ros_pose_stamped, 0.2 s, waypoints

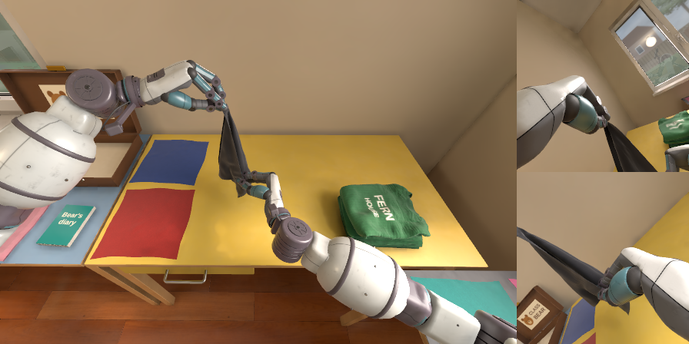R 644 52 898, 49 85 -20, 86 -50 1, 0, tips 20 52 153, 31 63 155, 4 58 153. L 679 97 1141, 24 -73 -64, -20 61 -77, 0, tips 18 -54 152, 31 -62 155, 5 -60 153. Base. Head 0 48. Camera 203 0 1422, 67 0 -74, 0 -100 0
right_pose: {position: {x: 0.6444, y: 0.0524, z: 0.8981}, orientation: {x: -0.669, y: -0.387, z: -0.551, w: 0.314}}
right_gripper: {position: 0.0000}
right_thumb: {thumb_x: 0.0200, thumb_y: 0.0518, thumb_z: 0.1529}
right_index: {index_x: 0.0305, index_y: 0.0631, index_z: 0.1551}
right_middle: {middle_x: 0.0039, middle_y: 0.0581, middle_z: 0.1533}
left_pose: {position: {x: 0.6793, y: 0.0967, z: 1.1414}, orientation: {x: -0.142, y: 0.894, z: -0.420, w: 0.067}}
left_gripper: {position: 0.0000}
left_thumb: {thumb_x: 0.0181, thumb_y: -0.0536, thumb_z: 0.1524}
left_index: {index_x: 0.0306, index_y: -0.0618, index_z: 0.1547}
left_middle: {middle_x: 0.0051, middle_y: -0.0601, middle_z: 0.1532}
base: {forward: 0.0000, left: 0.0000, turn_left: 0.000}
head: {pan: 0.002, tilt: 0.837}

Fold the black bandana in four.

right_pose: {position: {x: 0.6444, y: 0.0522, z: 0.8982}, orientation: {x: -0.669, y: -0.387, z: -0.551, w: 0.314}}
right_thumb: {thumb_x: 0.0257, thumb_y: 0.0846, thumb_z: 0.1378}
right_index: {index_x: 0.0281, index_y: 0.0382, index_z: 0.1433}
right_middle: {middle_x: 0.0065, middle_y: 0.0500, middle_z: 0.1484}
left_pose: {position: {x: 0.6792, y: 0.0967, z: 1.1417}, orientation: {x: -0.142, y: 0.894, z: -0.420, w: 0.067}}
left_thumb: {thumb_x: 0.0255, thumb_y: -0.0855, thumb_z: 0.1372}
left_index: {index_x: 0.0281, index_y: -0.0381, index_z: 0.1434}
left_middle: {middle_x: 0.0066, middle_y: -0.0511, middle_z: 0.1483}
base: {forward: 0.0000, left: 0.0001, turn_left: 0.000}
head: {pan: 0.004, tilt: 0.837}
